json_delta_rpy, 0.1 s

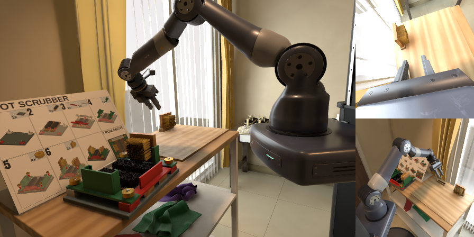R 481 -430 168, -37 -53 -76, -82 57 1, 36. Base. Camera 417 587 314, -4 -98 -20, -100 5 -6

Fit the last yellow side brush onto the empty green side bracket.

{"arm": {"position": {"x": -3.9, "y": -23.5, "z": -2.9}, "rotation": {"roll": -0.1, "pitch": 0.0, "yaw": -0.6}, "grip": 0.29}}
